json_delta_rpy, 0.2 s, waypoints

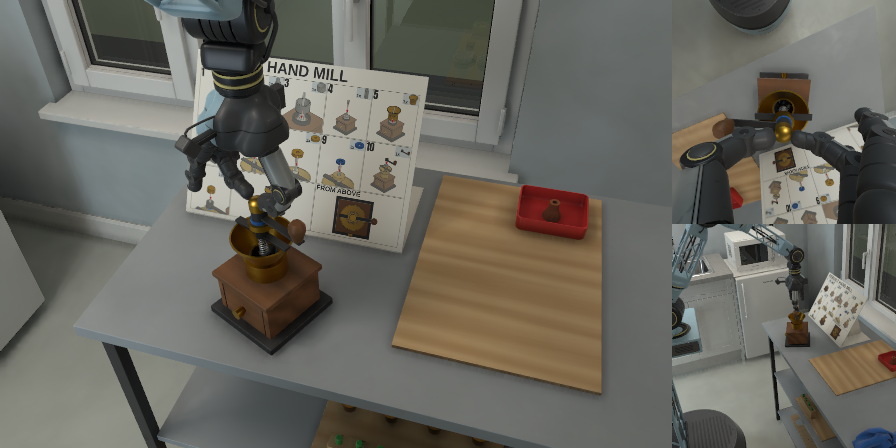R 696 4 224, 0 0 -100, 38 93 0, 17, tips 0 -22 159, 30 100 174, 0 19 161, -30 95 176. Base. Camera 107 -351 769, 70 28 -66, 35 -94 -3

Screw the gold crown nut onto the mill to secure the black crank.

{"arm": {"position": {"x": 1.2, "y": 0.5, "z": 0.0}, "rotation": {"roll": 0.0, "pitch": 0.0, "yaw": -24.0}, "grip": 0.02, "thumb": {"thumb_x": 0.0, "thumb_y": 7.2, "thumb_z": -3.6}, "index": {"index_x": 0.0, "index_y": -4.9, "index_z": 2.4}, "middle": {"middle_x": 0.0, "middle_y": -10.9, "middle_z": -6.1}}}
